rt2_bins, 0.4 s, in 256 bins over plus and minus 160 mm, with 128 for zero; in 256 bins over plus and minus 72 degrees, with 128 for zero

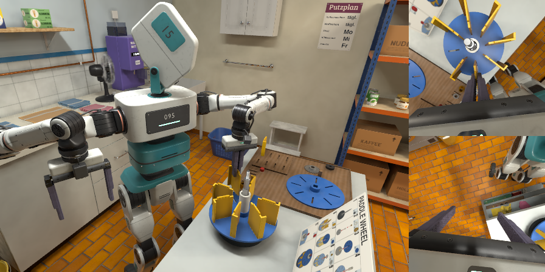R 328 -383 260, 0 0 -100, 0 100 0, 128. L 404 160 208, 0 1 -100, -34 -94 -1, 5. Base. Camera 974 -443 768, -72 54 -44, 59 80 3

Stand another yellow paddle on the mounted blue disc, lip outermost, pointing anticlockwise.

0 128 128 128 128 128 128 0 128 128 125 128 128 128 254 128 128 128
